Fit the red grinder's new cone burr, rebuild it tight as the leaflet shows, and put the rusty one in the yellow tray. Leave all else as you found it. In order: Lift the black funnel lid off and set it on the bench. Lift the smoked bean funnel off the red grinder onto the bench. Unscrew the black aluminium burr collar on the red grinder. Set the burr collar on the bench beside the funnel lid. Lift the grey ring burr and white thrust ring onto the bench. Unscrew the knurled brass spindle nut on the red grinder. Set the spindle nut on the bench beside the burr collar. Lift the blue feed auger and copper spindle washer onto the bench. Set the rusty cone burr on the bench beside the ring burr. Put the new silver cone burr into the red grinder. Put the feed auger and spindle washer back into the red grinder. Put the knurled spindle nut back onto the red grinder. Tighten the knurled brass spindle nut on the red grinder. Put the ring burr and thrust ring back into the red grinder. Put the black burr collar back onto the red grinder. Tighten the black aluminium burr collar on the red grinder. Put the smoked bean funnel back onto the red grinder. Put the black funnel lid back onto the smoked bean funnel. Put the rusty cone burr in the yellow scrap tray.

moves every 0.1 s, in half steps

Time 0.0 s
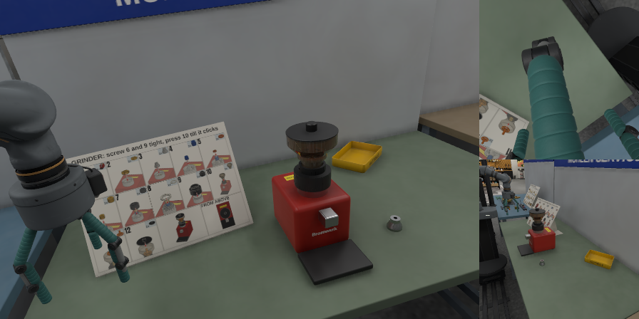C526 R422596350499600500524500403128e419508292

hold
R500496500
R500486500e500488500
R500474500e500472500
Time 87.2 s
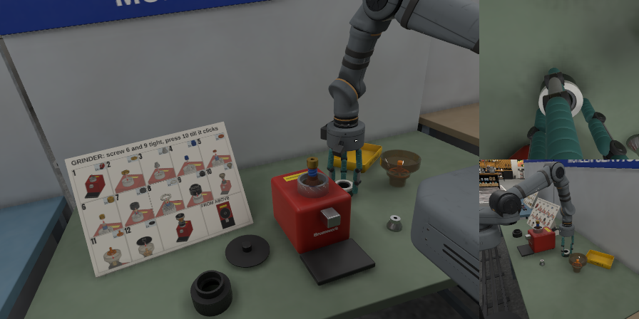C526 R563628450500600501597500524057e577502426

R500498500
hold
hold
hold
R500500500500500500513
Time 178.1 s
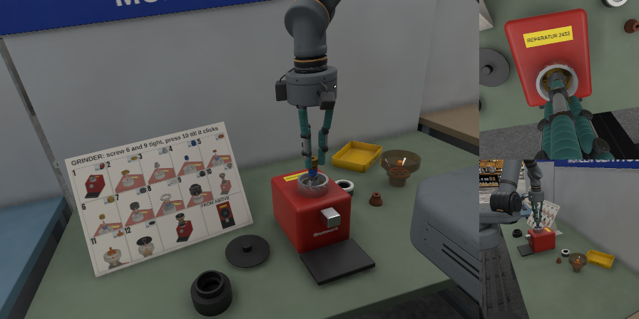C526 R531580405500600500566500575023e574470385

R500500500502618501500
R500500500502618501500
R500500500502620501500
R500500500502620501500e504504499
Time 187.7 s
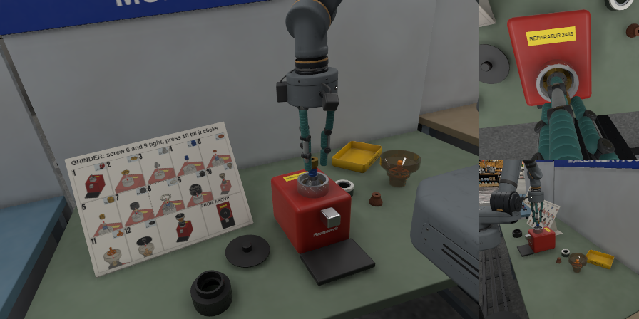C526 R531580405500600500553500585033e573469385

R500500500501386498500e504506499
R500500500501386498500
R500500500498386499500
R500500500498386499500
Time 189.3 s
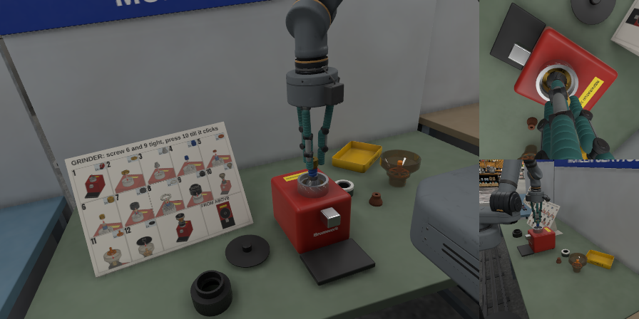C526 R531580405499600500400499500023e574470385

hold
hold
R501500498500544500500
R501500498500590500500
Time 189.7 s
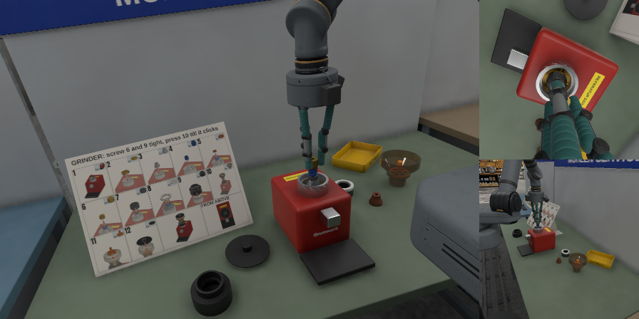C526 R531580405499600500402499522022e574470385

R501500498500608500500
R501500498500608500500
R501500498500608500500
R501500498500608500500e502506501
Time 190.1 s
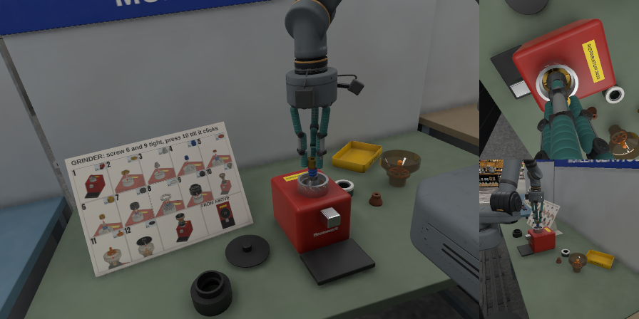C526 R531580405500600500449500586022e573469385

R501500498500606500500
R501500498499606502500
R501500498500608500500
R501500498500608500500
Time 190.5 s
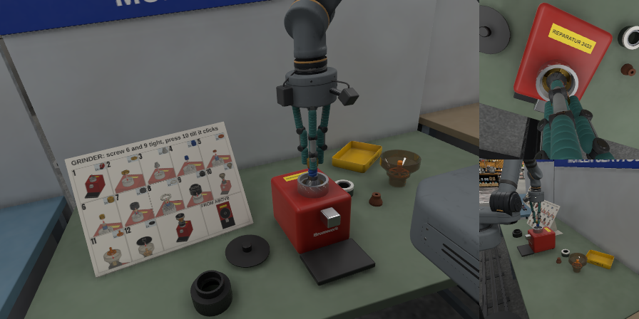C526 R531580405500600500527500596022e574470385

R501500498501608502500
R500500500502608501500
R500500500500608500500
R500500500502608501500
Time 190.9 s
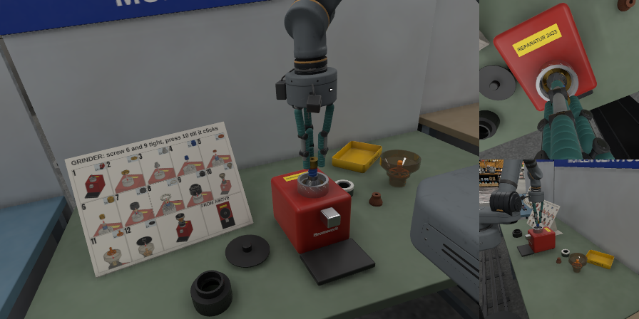C526 R531580405500600500583500555022e573470385

R500500500502606501500
R500500500501608502500
R500500500502606501500
R500500500502606501500
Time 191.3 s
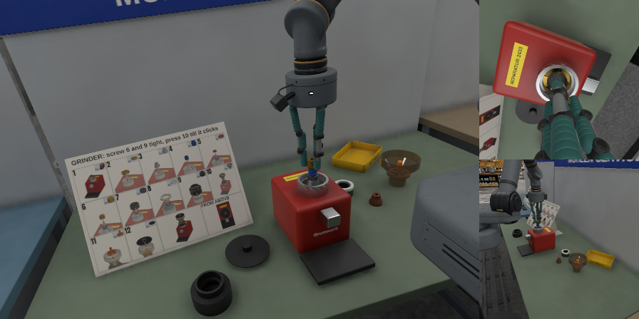C526 R531580405500600500595500469022e573470385

R500500500502608501500
R500500500502606501500e502504499
R500500500502606501500
R502500501502602501500
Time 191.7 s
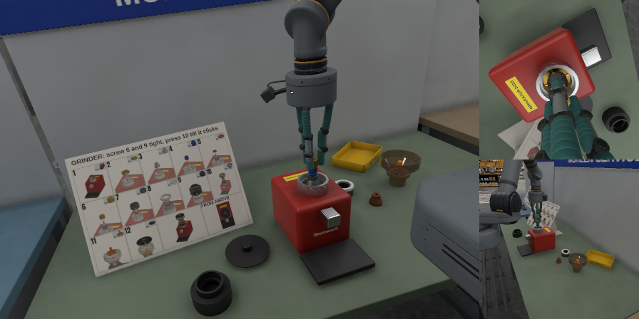C526 R531580405500600500543500410022e573470385

R502500501502580501500
R502500501500558500500
R502500501500548500500
R502500501500546500500
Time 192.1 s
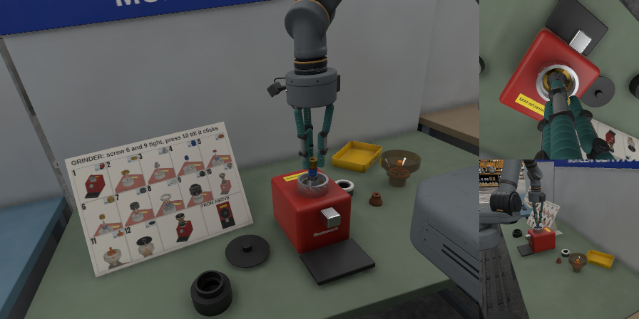C526 R531580405500600500503500400023e573470385

R502500501500548500500
R502500499500548500500
R502500499500532500500
hold
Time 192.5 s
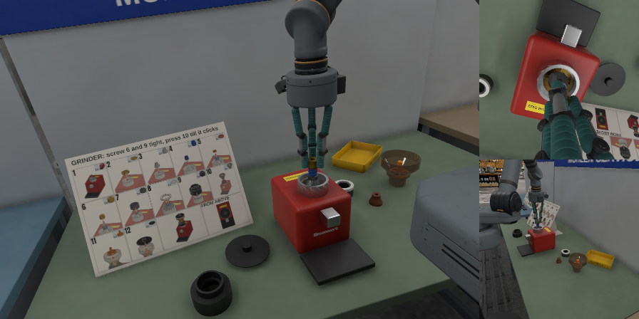C526 R531580405500600500479500402023e573470385

hold
R501500498500502500515
R501500498500502500500
hold
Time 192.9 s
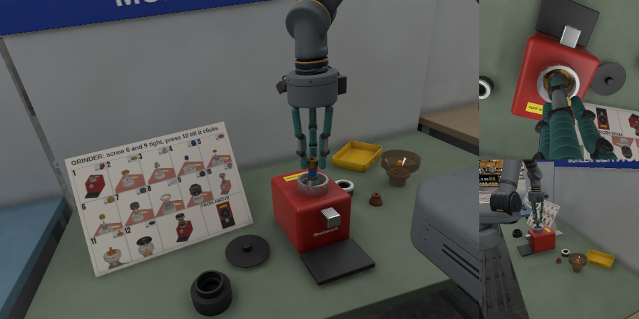C526 R531580405500600500477500403034e573470385

hold
R498496501
R499472502
R501448502500498500533
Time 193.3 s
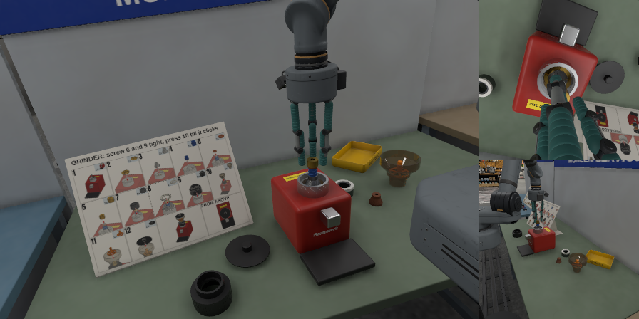C526 R531578405500600500477500403038e574469384

R509440511500490500500
R519448526500478500500
R536472550501454498500
R550496571501432498500
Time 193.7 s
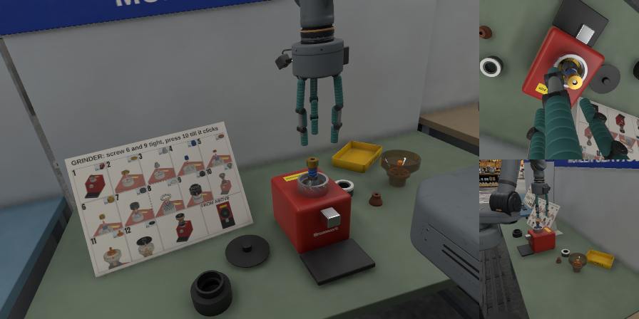C526 R537567413500600500503500400064e581466384

R560512582499420498500
R562518582498416499500
R562526582500414500500
R559534577502416501500
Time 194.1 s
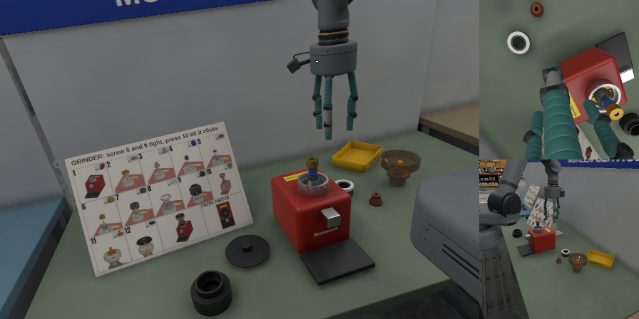C526 R550572431500600499561500421071e586469393

R554546572502414501500
R548558566500414500500
R542572558501414498500e508546552
R534582549502416501500
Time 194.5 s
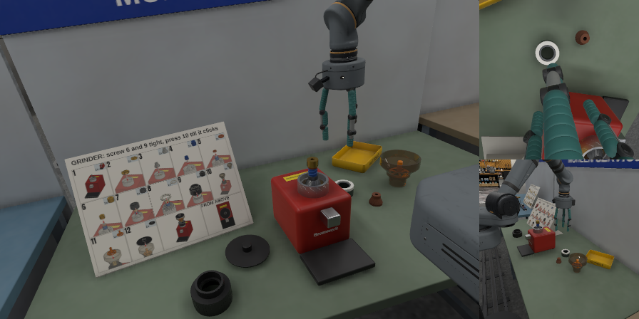C526 R560586445501600499596499474071e588477404

R525592534502416501500
R518596526502420501500
R508598515502444501500
R504592507501474502500
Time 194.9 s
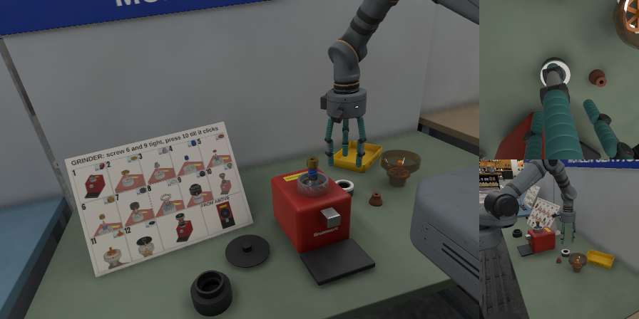C526 R563607450501600499598500522071e586489415

R501576502501490502500
R498558499502498501500
R496530499
hold
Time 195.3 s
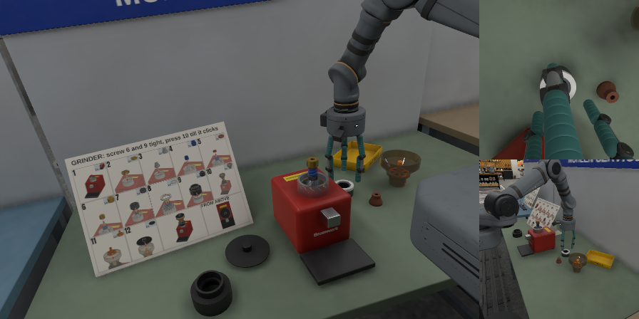C526 R563618450500600499597500524071e583497419

R501500498
hold
R500504500
R498524499
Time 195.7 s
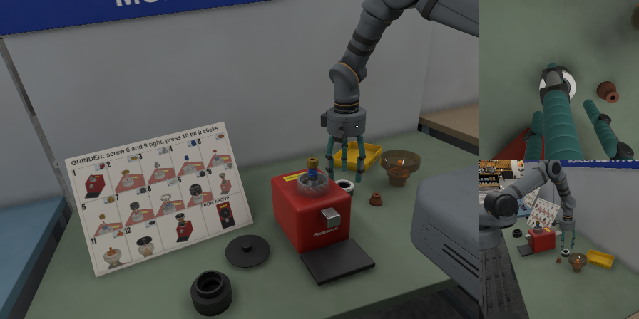C526 R563618450500600500597500524071e583497419

R498546499
R500548500
R499538502
R500520500
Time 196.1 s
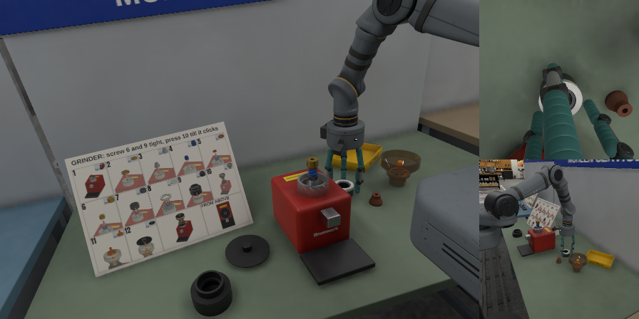C526 R563628450500600499597500524071e581504422

R501506498
R500500500
R500500500500500500476
hold
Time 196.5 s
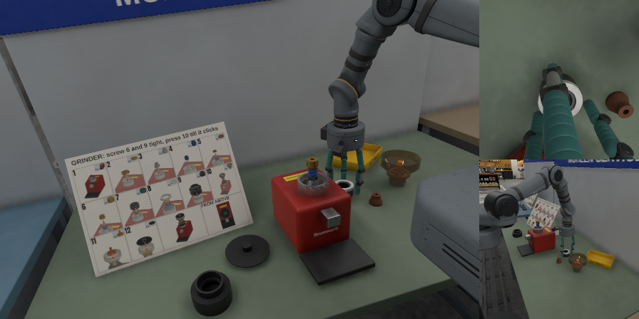C526 R563628450500600500597500524069e581505422

hold
hold
hold
hold
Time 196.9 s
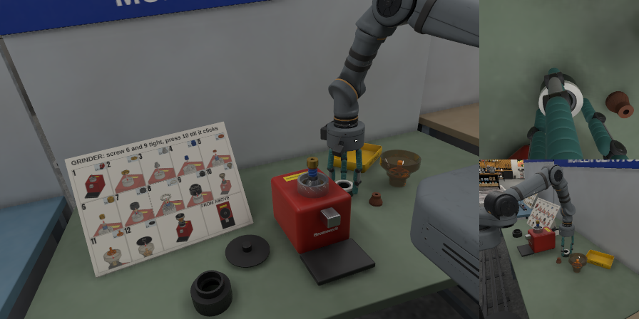C526 R563628450500600500597500524057e581505422

hold
hold
hold
hold
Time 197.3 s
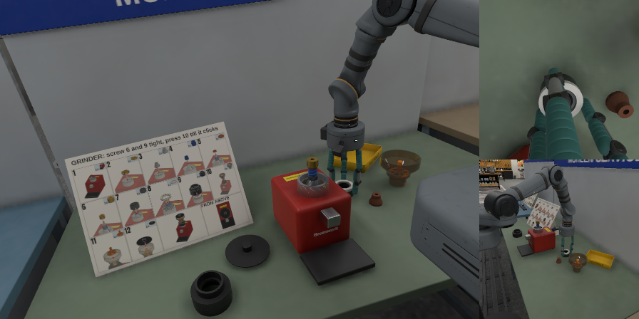C526 R563628450500600500597500524057e581505422

R500474500
R500444500
R499416502
R500398500
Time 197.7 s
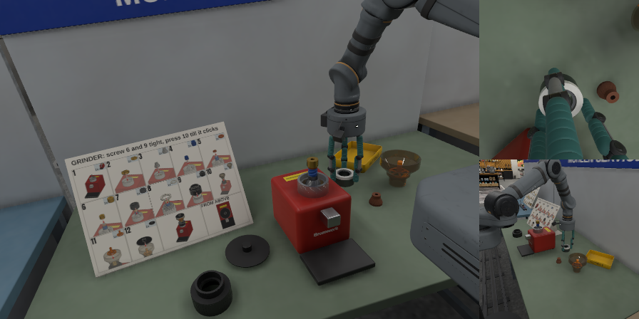C526 R563618450500600500597500524057e583497419

R498392499500500500500
R497394497
R493396490
R488396482
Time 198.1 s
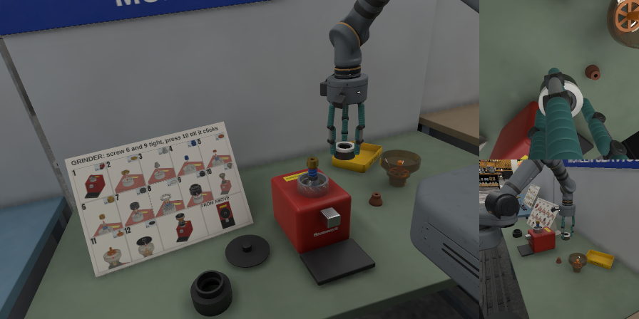C526 R562592448500600500597500524057e588482411

R479398471
R470406460e507460448
R459418447
R454430437
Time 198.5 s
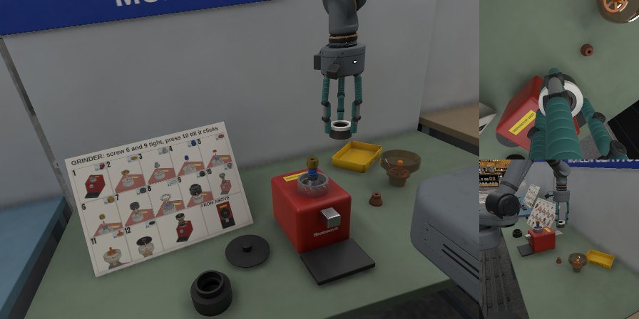C526 R555573438500600500597500524057e589473399

R444444428
R439458422
R438470418
R439478416
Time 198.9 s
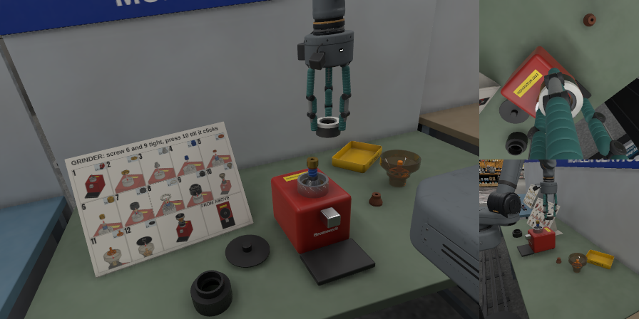C526 R543565421500600500597500524057e586467388

R440486418
R441494423
R456516442
R472542461
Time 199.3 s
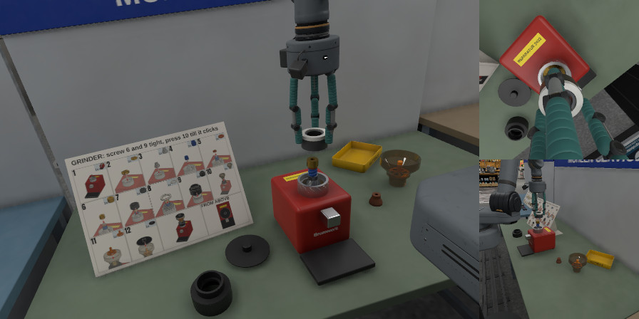C526 R532566406501600500597499524057e580466383

R487570482499500502500
R497584495
R502572501
R502548501
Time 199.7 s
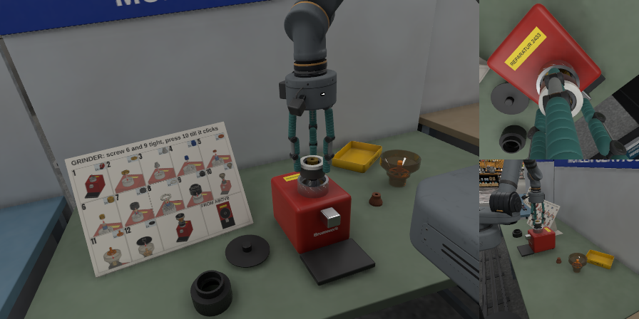C526 R531582405500600500597500524056e573471385

R502522501
hold
hold
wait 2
R500500500
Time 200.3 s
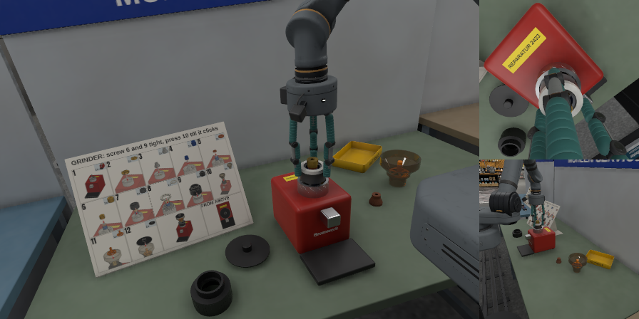C526 R531584405500600500597500524056e572472386

R499504502
R499506502
R500508500
R502510499
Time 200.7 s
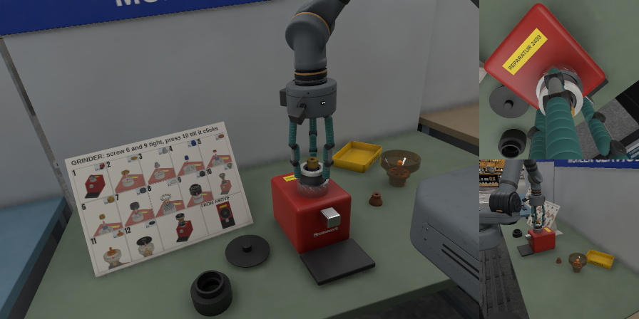C526 R531586405500600500597500524056e571473386

R502510499
R500508500
R500508500
hold
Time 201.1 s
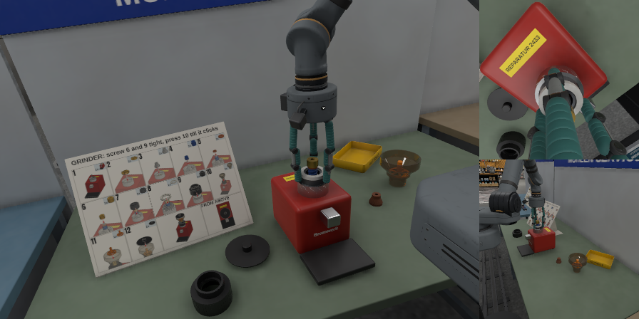C526 R531588405500600500597500524056e570474387

hold
R500498500
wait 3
R500500500500500500514
hold
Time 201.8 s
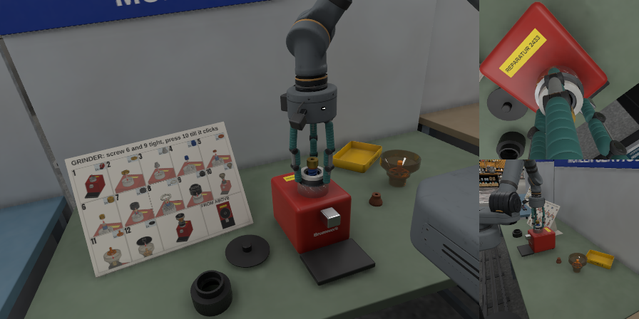C526 R531588405500600500597500524058e570474387

hold
hold
hold
hold
R500498500
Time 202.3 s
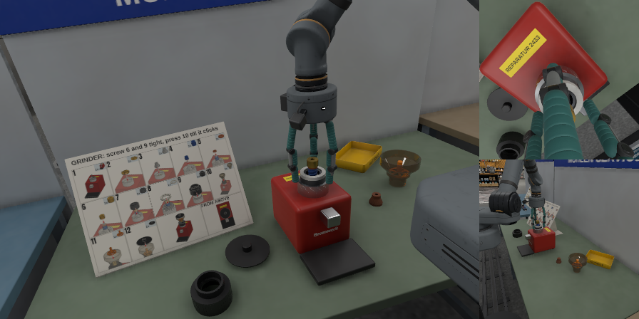C526 R531588405500600500597500524071e570474387

R500480500
R500460500500500500526
R500438500
R498424499
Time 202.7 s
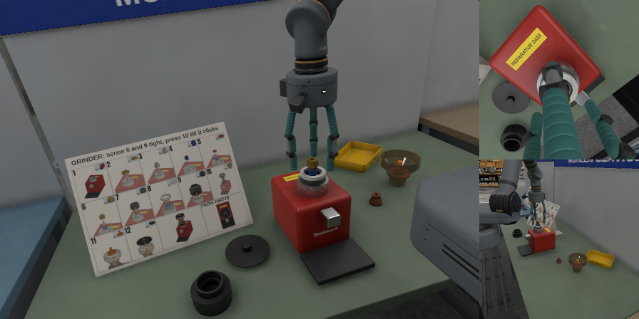C526 R531578405499600500597501524078e574470385

R488426492
R472440482
R448468464
R426498452
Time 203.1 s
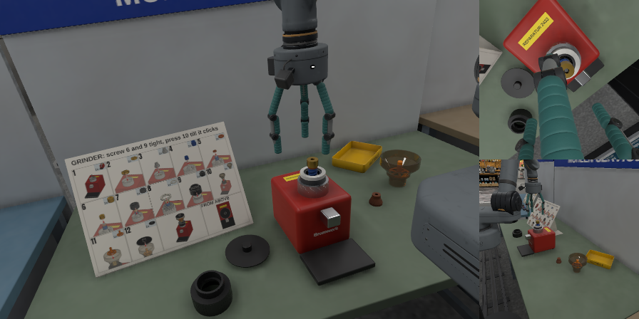C526 R525567401499600500597501524097e575467381

R414512444
R409514440
R411512441
R411512441
